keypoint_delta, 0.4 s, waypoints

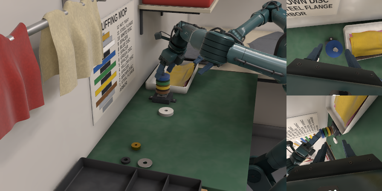R 230 587 1451, -76 46 -45, 40 89 24, 50. L 76 574 1364, -34 90 27, 61 0 79, 73. Base. Camera 700, -1 44 90, 100 1 0

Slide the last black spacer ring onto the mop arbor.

L533476475496502494503501500 B500500500
